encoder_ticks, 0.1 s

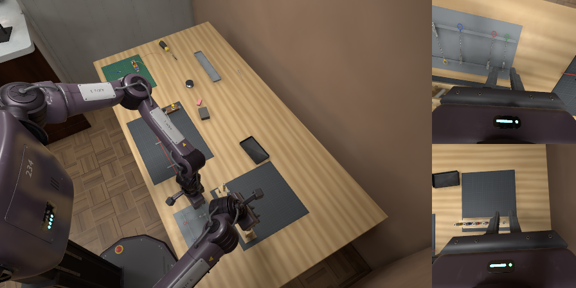R joints 38 10 -44 75 -41 -58 65, 623 13 1009, 49 19 -85, 36 -93 0, 20. L joints 60 32 -101 83 -59 -20 -18, 424 141 861, -1 -2 -100, -42 91 -1, 26. Torso joints 915. Base. Camera 488 -292 1905, 5 55 -83, 99 -16 -5
2480,2166,1543,2898,1580,1389,2782,20,2735,2413,903,2989,1374,1818,1840,26,915,0,0,2048

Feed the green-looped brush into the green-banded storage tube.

2480,2166,1542,2897,1580,1389,2782,20,2734,2401,892,2988,1378,1801,1829,26,915,0,0,2048
